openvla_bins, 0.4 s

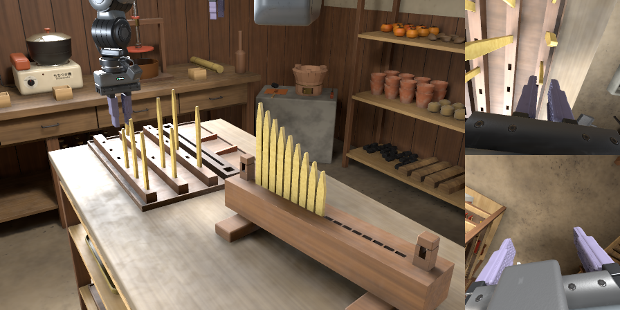R -67 -620 1948, 1 92 39, 29 -37 88, 94. L -271 -85 1069, 1 92 38, -85 21 -48, 20. Base. Camera 1376, -1 -92 -39

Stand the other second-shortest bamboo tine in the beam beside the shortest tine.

128 128 128 128 128 128 255 130 164 144 130 127 130 35 128 128 128
